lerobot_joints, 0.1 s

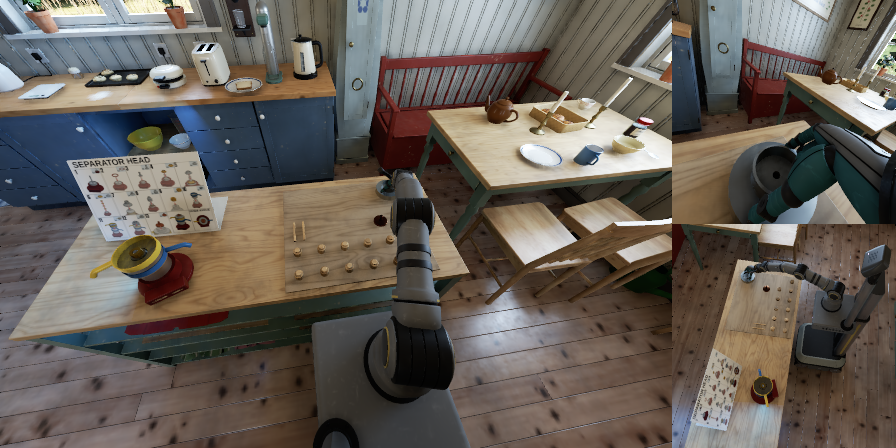R joints 14 70 -8 51 8 14 42, 716 -195 47, 38 28 -88, 59 -81 0, 55, tips 13 -7 104, 12 86 105, 5 37 63. Torso joints 559. Base. Head -8 52. Camera 15 147 724, 61 -9 -79, -15 -99 0
{"j1.pos": 14.4, "j2.pos": 70.4, "j3.pos": -8.2, "j4.pos": 50.7, "j5.pos": 8.4, "j6.pos": 14.3, "j7.pos": 42.0, "grip.pos": 69, "thumb_x.pos": 12.8, "thumb_y.pos": -7.0, "thumb_z.pos": 104.2, "index_x.pos": 12.3, "index_y.pos": 85.6, "index_z.pos": 104.9, "middle_x.pos": 5.2, "middle_y.pos": 36.6, "middle_z.pos": 62.6, "t1.pos": 559.2, "forward.pos": 0.0, "left.pos": 0.0, "turn_left.pos": 0.0, "pan.pos": -8.5, "tilt.pos": 52.0}

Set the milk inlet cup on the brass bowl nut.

{"j1.pos": 14.4, "j2.pos": 70.3, "j3.pos": -8.2, "j4.pos": 50.8, "j5.pos": 8.4, "j6.pos": 14.3, "j7.pos": 41.9, "grip.pos": 61, "thumb_x.pos": 12.8, "thumb_y.pos": -1.0, "thumb_z.pos": 104.2, "index_x.pos": 12.3, "index_y.pos": 80.6, "index_z.pos": 104.9, "middle_x.pos": 5.6, "middle_y.pos": 36.4, "middle_z.pos": 62.4, "t1.pos": 559.2, "forward.pos": 0.0, "left.pos": -0.2, "turn_left.pos": 0.0, "pan.pos": -8.5, "tilt.pos": 52.0}
